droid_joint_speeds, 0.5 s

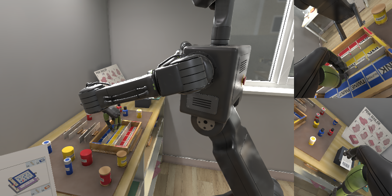R joints 52 84 -40 127 -97 68 -160, 402 -302 1050, -1 0 -100, 92 40 -1, 96, tips 15 -12 123, 21 106 124, 4 106 125, -13 107 122, -28 104 102. L joints 70 27 -83 63 109 -100 -120, 452 157 856, -3 -2 -100, 92 39 -4, 0, tips 15 -40 124, 23 -53 125, 6 -53 125, -11 -42 56, -22 -42 51. Torso joints 441. Base. Camera -159 684 1301, 56 -76 -33, -80 -60 0

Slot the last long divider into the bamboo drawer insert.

[0.00, 0.00, 0.00, 0.00, 0.00, 0.00, 0.00, 0.00, 0.000, 0.000, 0.000, 0.000, 0.000, 0.000, 0.000, 0.000, 0.000, 0.000, 0.000, 0.000, 0.000, 0.000, 0.000, -0.02, -0.06, -0.02, -0.09, -0.03, -0.01, -0.02, 1.00, 0.000, 0.000, 0.000, 0.000, 0.000, 0.000, 0.000, 0.000, 0.000, 0.000, 0.000, 0.000, 0.000, 0.000, 0.000, 0.000, 0.000, 0.000, 0.000]
